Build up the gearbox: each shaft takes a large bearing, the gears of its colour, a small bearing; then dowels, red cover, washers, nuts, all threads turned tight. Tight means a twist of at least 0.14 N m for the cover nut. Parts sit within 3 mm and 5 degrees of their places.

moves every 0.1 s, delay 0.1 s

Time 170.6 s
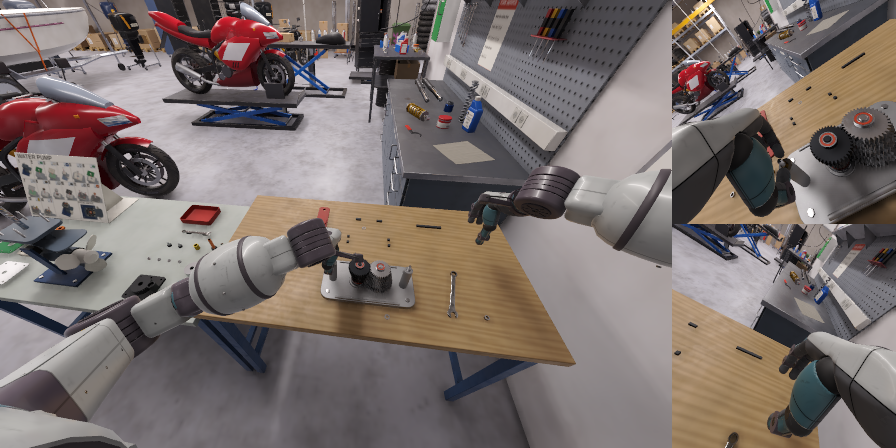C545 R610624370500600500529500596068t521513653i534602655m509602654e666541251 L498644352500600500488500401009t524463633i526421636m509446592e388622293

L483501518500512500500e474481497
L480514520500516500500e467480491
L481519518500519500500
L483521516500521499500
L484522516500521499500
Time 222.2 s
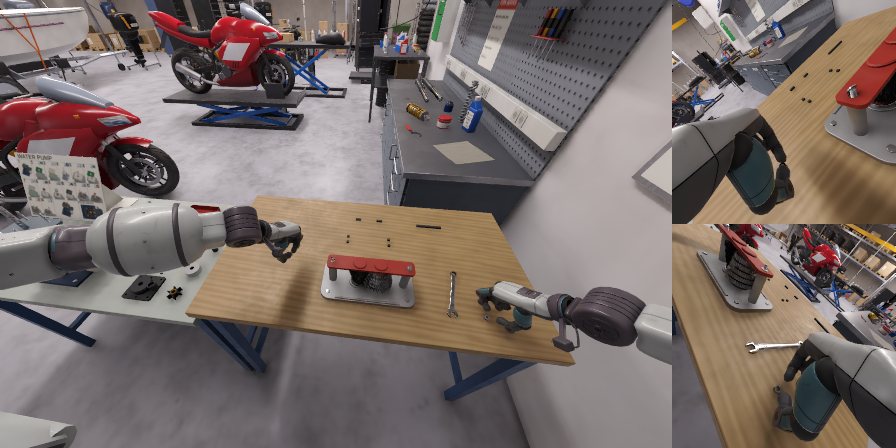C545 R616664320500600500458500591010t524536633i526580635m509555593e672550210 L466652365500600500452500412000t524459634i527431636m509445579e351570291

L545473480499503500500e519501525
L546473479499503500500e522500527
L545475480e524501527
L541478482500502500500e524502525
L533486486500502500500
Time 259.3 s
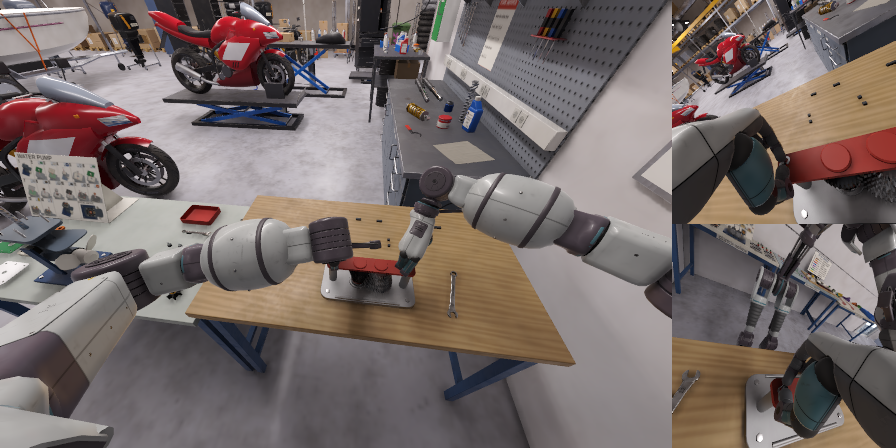C545 R555640345501600500431501427000t524543633i527571636m509554586e642574286 L499641352499600500511500401000t524458633i527430635m509445587e388603310

R501502501500555501500m500500496e533494454 L500500500500555499500
R502502500501552502500m500500497 L500500500499552499500t501493497i501507497m500500497
R502502500501548502500 L500500500499548498500e475468494
R502502499501544501500t500509496m500501498 L500500501499543498500t501492496i501509496m500499498
R501502499501540501500 L500500501499540498500
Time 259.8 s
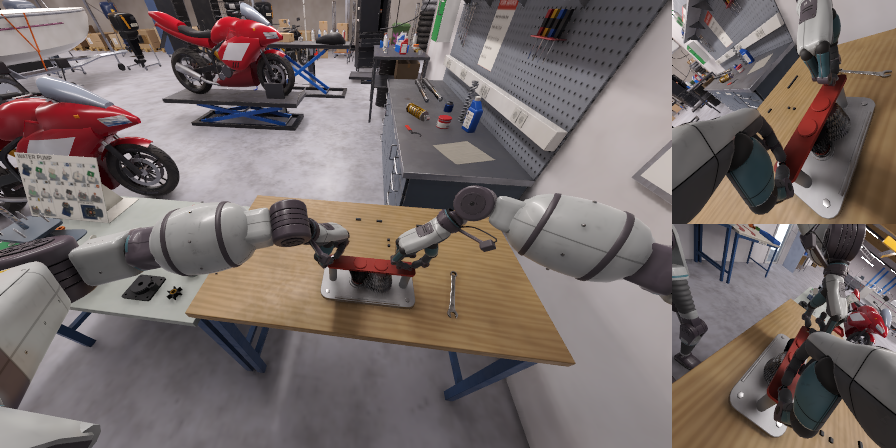C545 R555640346501600499400501510000t525543633i528570636m509554580e656571266 L499641352498600500428498430000t524458633i527430636m509445582e369586305

R501502499502538501500 L500500500499538499500i502508496m500499498e499478508
R501502499502537501500e508503479 L500500500500537499500e504479512
R501502499501536501500 L500500500500536499500
R501502498501536500500 L500500500499536500500
R500502499501538500500 L500500500499537500500
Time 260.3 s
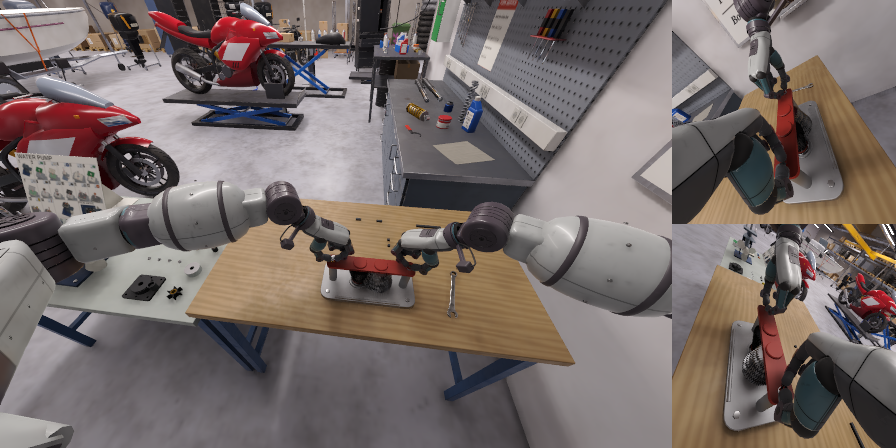C545 R556640346500600500427501568000t524543633i528570636m509555579e661571256 L499641352499600501401500488000t524457633i528430636m509444579e369576310

R500502499501540500500 L500500500499539501500
R500502499501542500500 L500500500499542501500
R500502499501547500500e484526517 L500500499499547501500
R500502499501552499500 L500500499500552501500
R500502499501556499500e467535537 L500501499500555501500
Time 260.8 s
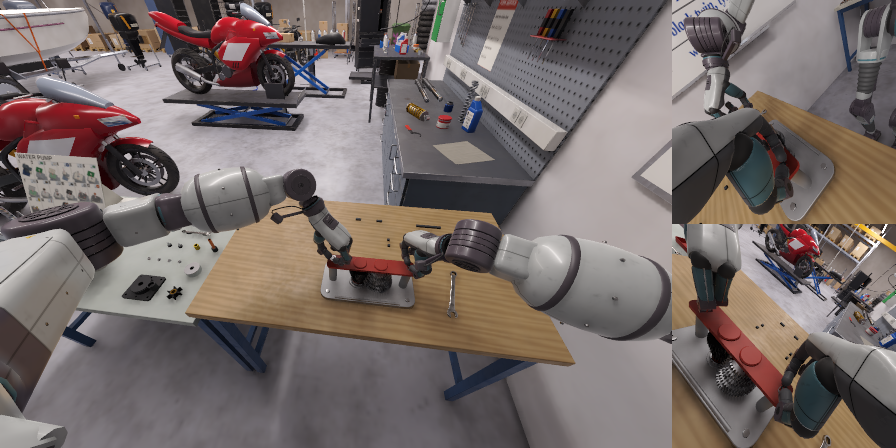C545 R556640346499600499488501599000t524543633i528570636m509555579e657580257 L499641352500600500417500556000t523457633i528430636m509444579e382579319

R499502499501552499500 L500500499500551501500
R499502499500534498500 L501500500499533501500
R499502500500514498500
L500500500500502502500
hold
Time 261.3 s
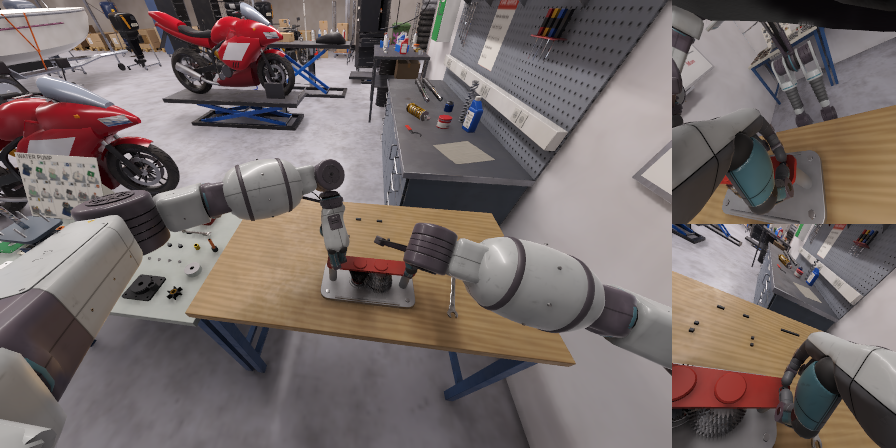C545 R556641345499600500553500585000t523543633i528570636m509555579e645593269 L500641351501600499470501595000t524457633i528430636m509444579e398579328

Rm500501500 Lt502492497
Rt501504499i500496498 Lt501496498i500504498
Rt499500500i500501500m500499500 Lt501500500i500499500
Rt500499500m500499500 Lt500501500
Ri500501500 Li500499500
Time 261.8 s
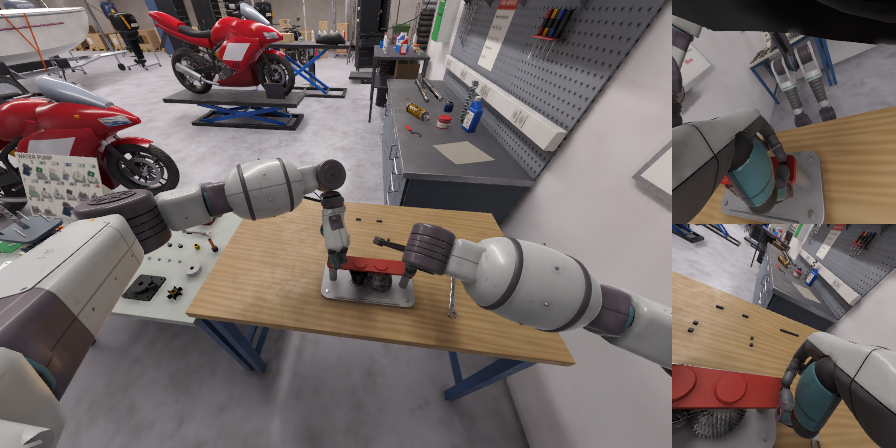C545 R556641345500600500553500585000t523543633i527570636m509555579e645593270 L500641351499600500469500595000t524458633i528430636m509444579e399579329

R500501500t500498500i500502500 Lt500502500i500498500m500500501
Rt500498500i500502500 Lt500505500i499494500m500501506
Rt501495500i500504500 Lt501503500m500502509
Rt500497500i499505500m500500503 Lt501501500m500502509
Rt501499500m500500507 Lt500499500m500500507
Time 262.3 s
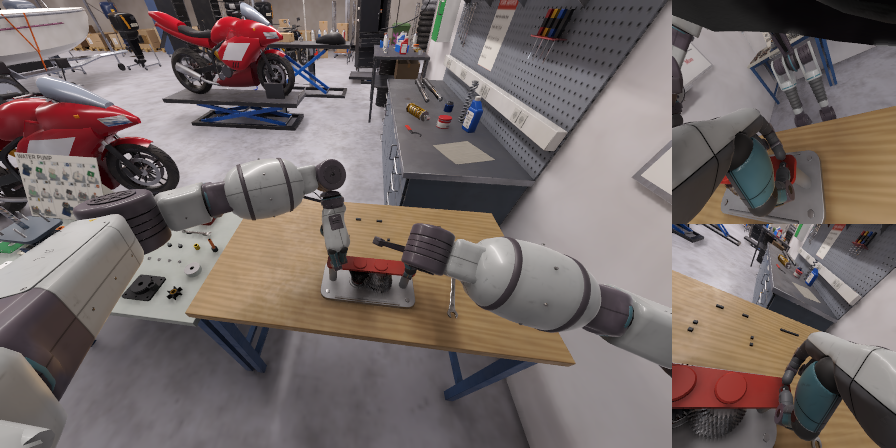C545 R556641345500600500553500585005t523538633i528574636m509554579e645593270 L500641351499600500469500595006t524462633i527424636m509446587e399579328

Rt501502500i499502499m500499509
R500500500499487500500m500500508 L500501500500486500500i499500499
R500501501499465500500m499500506e526475476 L500501501500465500500m500500501
R501500501499450500500m499501504 L499500501500450500500
R500499500500445501500 L499499501501445499500e452499471
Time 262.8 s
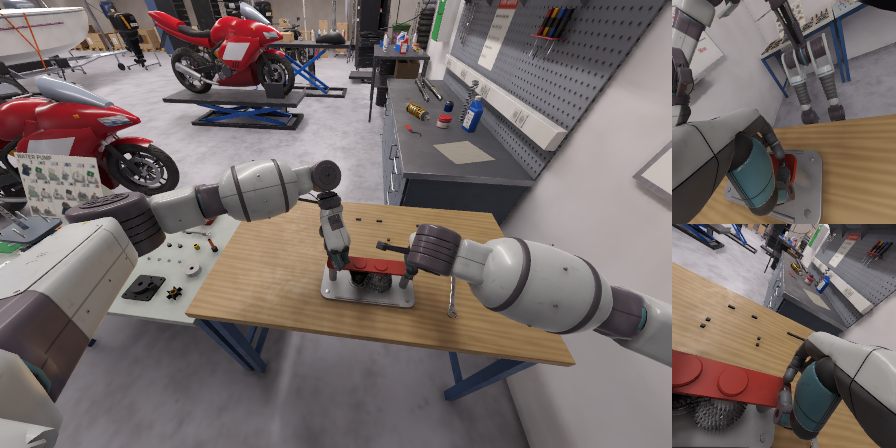C545 R556641345501600499526500597005t524539633i526577635m509554591e652585262 L500641351498600499443499582006t524461633i526424635m509446592e389580323

R500499500500448502500 L499499500501448498500
R500499501500453502500e519470479 L499499501501453498500
R500500501499457502500m500500501 L499501501500458498500
R500500501499460502500 L499500501501460498500
R500500501499462502500e504482503 L499501500501462498500
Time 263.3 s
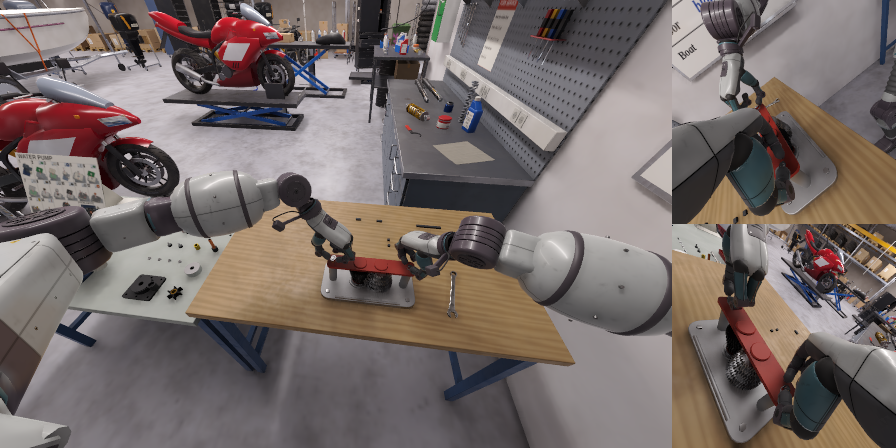C545 R556641346502600500453501588006t524540633i526577635m508554592e660574255 L499641352498600499402498521006t524461633i526424635m509446592e375578314

R500499501500464502500 L499500499501464498500e483506483
R499499501499464502500e497488513 L499500499501465499500
R499500501499464501500 L499500500501464499500
R499499501499463501500 L500499501501463499500
R499501500498461501500e486513523 L500502499501461500500
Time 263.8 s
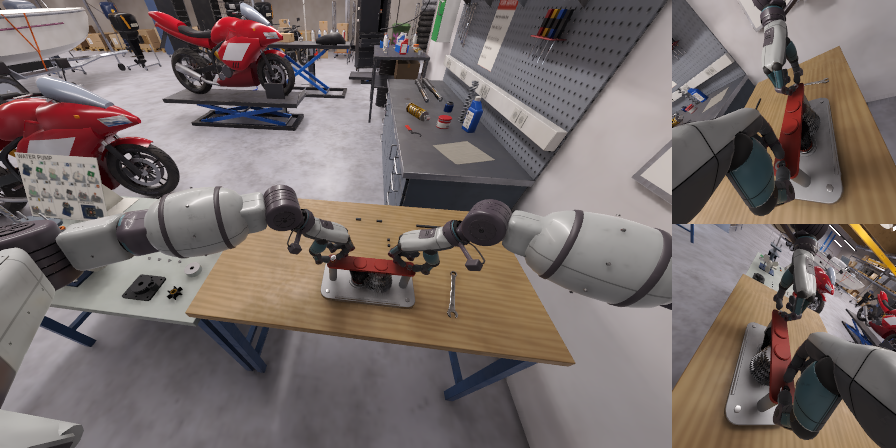C545 R555641347501600501407501537006t524540633i526577635m508554593e659569262 L499641353499600499412499453006t524461633i526424635m509446592e367582306

R499501500498457500500e481520528 L500501499501458500500
R499500500498454500500 L500499500501454500500
R498500499498449500500 L499500500501449500500
R498499500499445499500 L500500499501445501500
R499499500499443499500e465501549 L500500499501443502500e555540519
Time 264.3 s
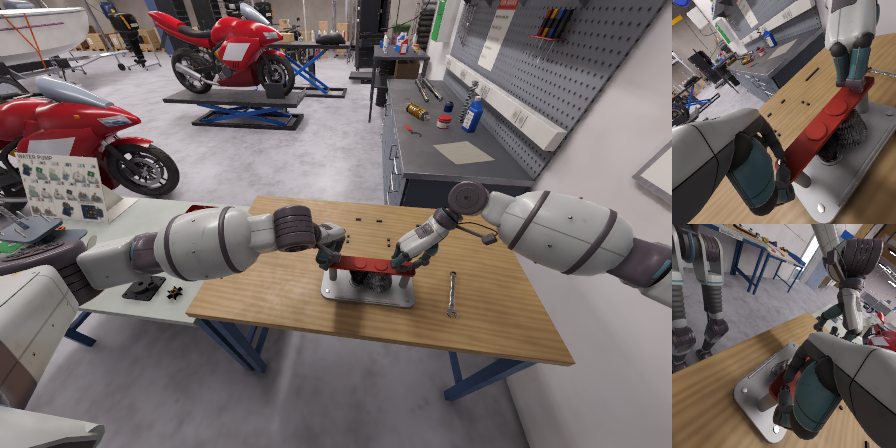C545 R555641346500600501405500470006t524540633i526577635m508554593e651575273 L498642352500600498461498408006t524461633i526424635m509446592e374592306

R500500499498446499500 L500500498501446502500
R500499500498464499500 L501499498502464502500
L501500498501484503500
hold
hold
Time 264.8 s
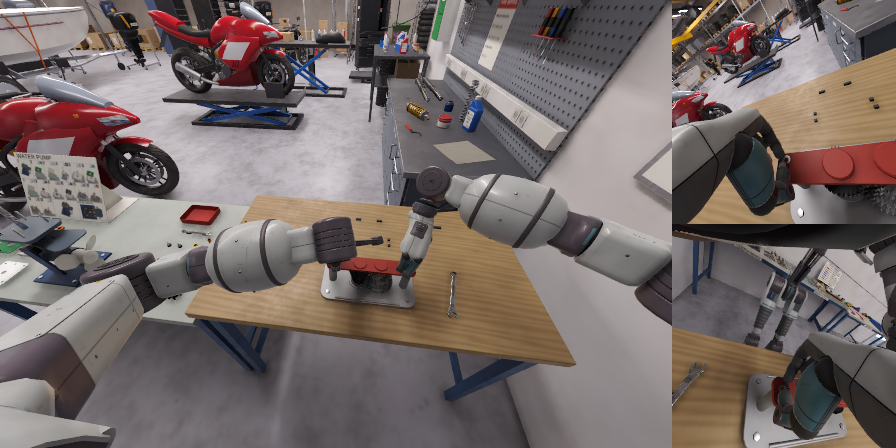C545 R555641345499600500447500415006t524540633i526577635m508554593e638576288 L498642351501600499531499405006t524461633i526424635m509446592e393607310

hold
Rt500503500i501497500 Lt500496500i500503500
Rt500504500i501495500 Lt500495500i500504500
Rt500504500 Li500504500
Rt500503500i500495500 Lt500501500i500505500
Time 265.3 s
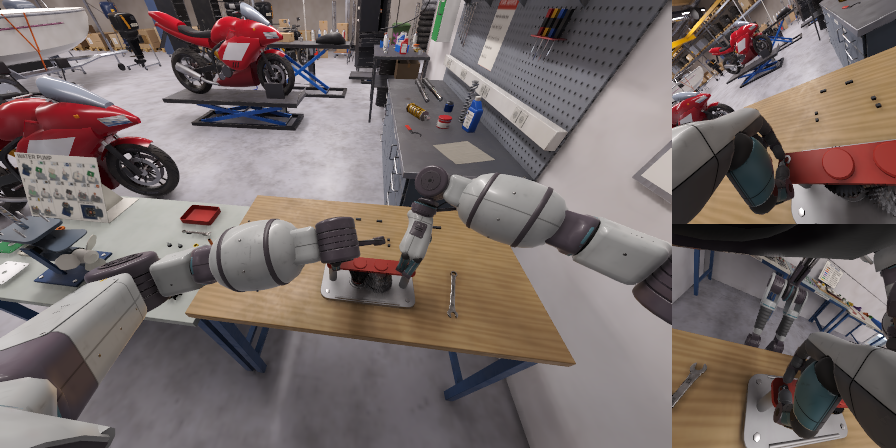C545 R555641345500600500447500415002t524542633i527575635m508554593e638576289 L498641351499600500531500405002t524458633i527426635m509446592e394607311

Rt500498500i500495500
Ri500495500 Li500505500
Rt500501499i500498498 Lt500497499i500502499
Rt500505498i501496497m500500497 Lt501494497i501504497m500500496
Rt501508497i502494496m500499496 Lt501491496i501506495
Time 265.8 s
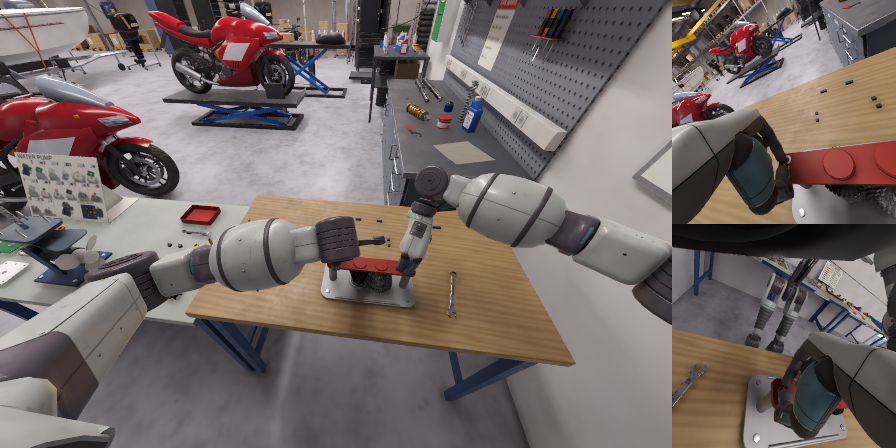C545 R555641345500600500447500415000t524542633i527570636m508554593e638576289 L498641352499600500531500405000t524458633i527430636m509446592e394607312

Rt501508497i502493496m500500496 Lt501492497m500500496
R501501500500511499500t501508497i501492496m500500496 L501500501500512500500t501492497i501508496m500500496e486490498
R501501500500532499500m501500496 L501500502500533500500m500500496
R501501500501549500500m501500496e531499462 L501500502500549500500m500500496e448465486
R501502500501557501500m500500496 L501500501500556499500m500500496
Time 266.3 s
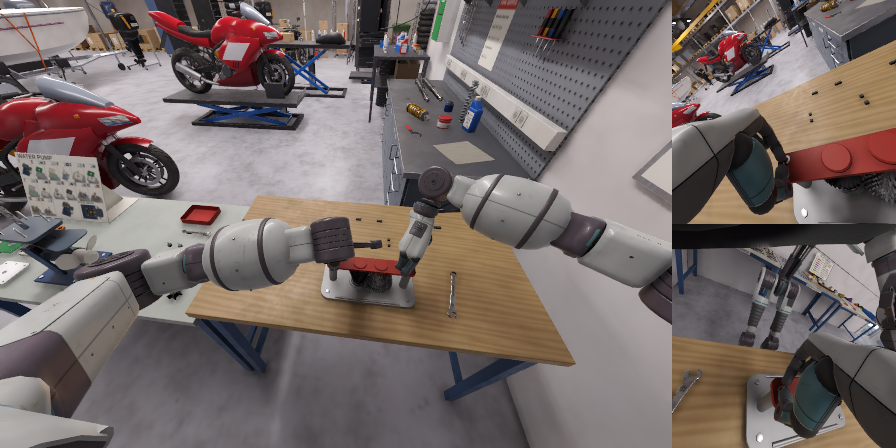C545 R555641345501600500433501426000t525543633i527571636m508554586e641576286 L499642352499600500513500401000t523457633i527430635m509445585e389603311

R501502500501556501500e534494453 L501500501500555499500e452462484
R502502500501552501500m500500496 L501500501500552498500m500500496
R502502500501548501500 L501500501499549498500
R502502499502544502500 L501499501499545498500
R501502499502542502500m500501498 L501499501499541499500m500499499
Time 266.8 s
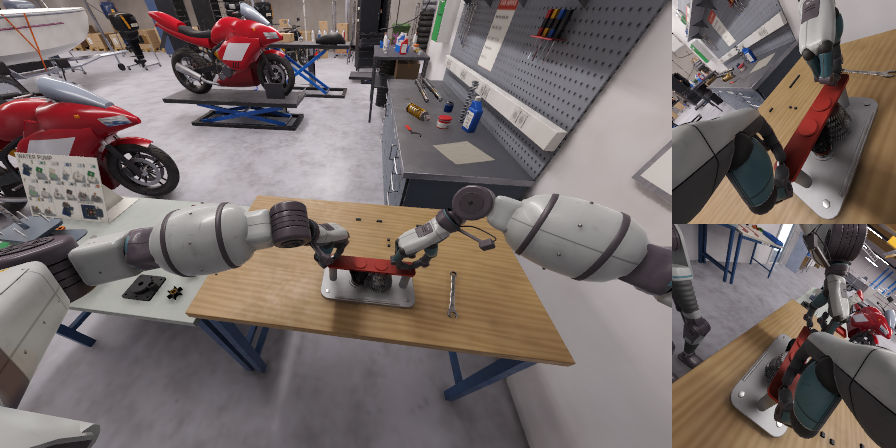C545 R555641346502600499400502508000t524543633i527570635m509554580e655573266 L499642352498600500430499429000t523457633i527429635m509445580e369586305

R501502499502540501500 L501499500500539499500e499476510
R501502499501538501500 L501499500500538499500
R501502498501537501500 L501499500499537499500e510485515
R501502498501537500500 L501499500499537500500
R501502498501539500500 L501499500499538500500
